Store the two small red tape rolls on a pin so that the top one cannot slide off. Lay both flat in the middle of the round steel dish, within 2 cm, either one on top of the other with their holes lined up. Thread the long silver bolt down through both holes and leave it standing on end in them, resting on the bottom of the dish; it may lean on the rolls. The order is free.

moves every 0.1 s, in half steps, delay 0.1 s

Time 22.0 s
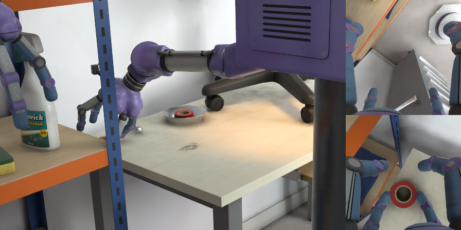C517 R440621620439577521574546549085t500449678i551500678m501553678r447499678 L420559472500600500576500565195t500610679i610500679m500390679r390500679

Ri489500497m499487497r513501497
Rt500495502i506500502m497502501r499503501
R500496500m495504502r496505502
R502478500m494504502r496506502
R506456501m496501501
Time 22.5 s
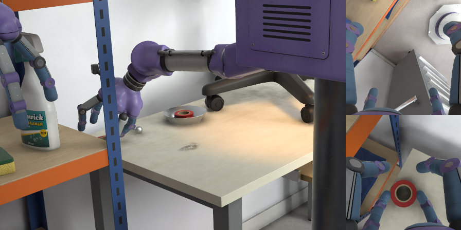C517 R440619620439577521574546549086t500448679i551500678m501554679r446499679 L420559472500600500576500565195t500610679i610500679m500390679r390500679

R522442511500504500500m497500500
R543442527498510500500m498498500r502502500
R569464551498518500500
R585486571498526500500m498497499r503502499
R597500581498528498500m499496499r504502499
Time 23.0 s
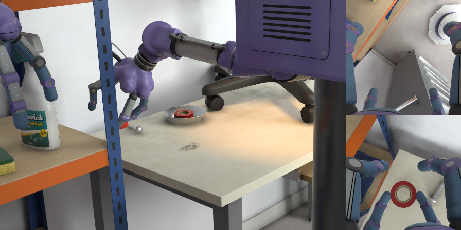C517 R453608630442577527580546539088t500448679i552500678m499555680r445501680 L420559472500600500576500565195t500610679i610500679m500390679r390500679

R601498581500528498500
R602496576500530498500m499496499r505501499
R602496574500530500500m498495499
R603494572502528500500r505501499
R605492570502528500500m498495499r505501499
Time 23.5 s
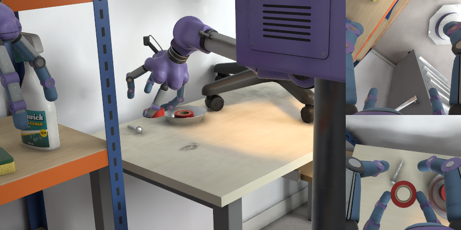C517 R481607650451577541587546516087t500448679i552500678m500554679r446500679 L420559472500600500576500565195t500610679i610500679m500390679r390500679

R604492566502528498500m498495499
R599492561502528498500m498494499r505502499
R581494547502522500500r505502499
R558494533502516500500m498494498
R529496517r506503498
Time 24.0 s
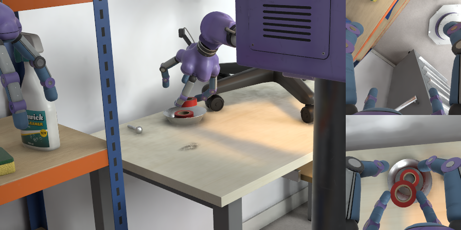C517 R504605665461577551589546498085t500448679i552500678m501553679r447499679 L420559472500600500576500565195t500610679i610500679m500390679r390500679

R509498507
hold
R500500500
Rm496495499r505504499
R495506507
R485514519
